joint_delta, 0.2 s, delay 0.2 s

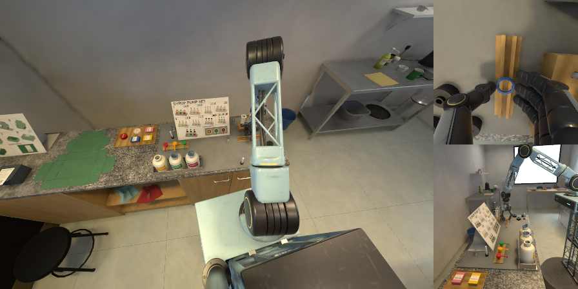R joints 12 53 -15 105 27 27 -39, 646 -264 38, -1 0 -100, 99 -13 -1, 37, tips 0 -32 176, 30 28 178, 0 29 178, -30 28 178. Torso joints 660. Base. Camera 10 184 941, 56 -15 -81, -26 -97 0

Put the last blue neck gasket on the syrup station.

R489476491511493514510495t500503500i500498500m500497500r500498500 B500500500
